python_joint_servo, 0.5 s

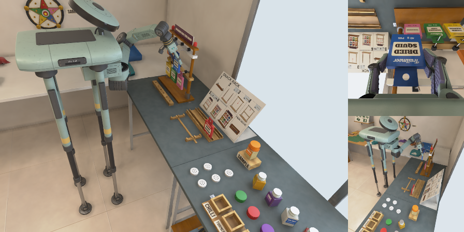R joints -70 107 46 121 77 99 122, 639 21 1123, 52 -2 -85, 2 100 -1, 79. Torso joints 616. Base. Camera -60 -1222 1772, 39 68 -62, 90 -44 9
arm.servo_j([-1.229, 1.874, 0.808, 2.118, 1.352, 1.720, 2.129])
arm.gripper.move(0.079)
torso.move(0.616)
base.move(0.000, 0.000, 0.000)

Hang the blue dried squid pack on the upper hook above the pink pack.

arm.servo_j([-1.242, 1.893, 0.793, 2.013, 1.337, 1.770, 2.225])
arm.gripper.move(0.075)
